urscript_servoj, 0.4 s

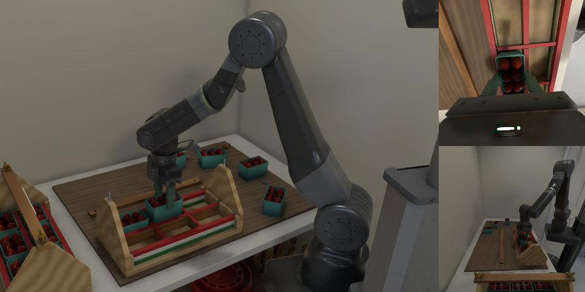R joints -52 39 90 0 51 124, 405 338 108, -1 0 -100, -95 -30 1, 55. Torso joints 455. Base. Camera -676 552 834, 85 -29 -45, -29 -95 5
servoj([-0.9087, 0.6832, 1.5793, 0.0046, 0.8826, 2.1726])
rq_move(129)
set_torso([0.455])
set_base([0.000, 0.000, 0.0000])

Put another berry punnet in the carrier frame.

servoj([-0.9037, 0.7328, 1.5904, 0.0177, 0.8227, 2.1528])
rq_move(94)
